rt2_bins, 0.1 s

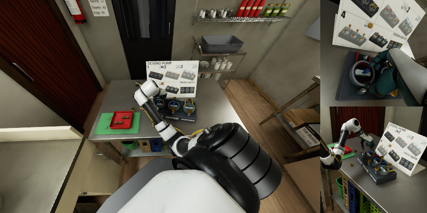R 455 -376 134, 0 0 -100, 35 -94 0, 42, tips 14 19 124, 24 75 125, 6 76 125, -10 40 60, -22 39 54. Base. Head -40 50. Camera 53 -54 682, 49 -41 -77, -64 -77 0

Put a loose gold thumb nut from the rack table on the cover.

0 117 142 128 128 128 158 142 128 128 128 128 128 128 128 128 128 128 128 129 128 128 129 128 128 128 128 128
